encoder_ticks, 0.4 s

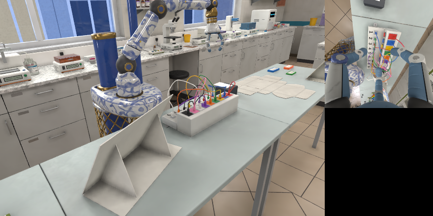R joints -72 31 -3 63 -8 86 92, 274 486 361, 16 -6 -99, 92 -36 17, 62, tips 0 -39 147, 34 20 147, -34 20 146. Torso joints 584. Base. Camera 1071 -592 593, -70 58 -42, 65 76 -4
1224,2400,2015,2763,1955,3028,3093,62,0,-39,147,34,20,147,-34,20,146,584,0,0,2048

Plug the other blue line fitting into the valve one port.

1224,2403,2015,2746,1954,3044,3091,61,0,-39,147,34,20,146,-34,19,146,584,0,0,2048
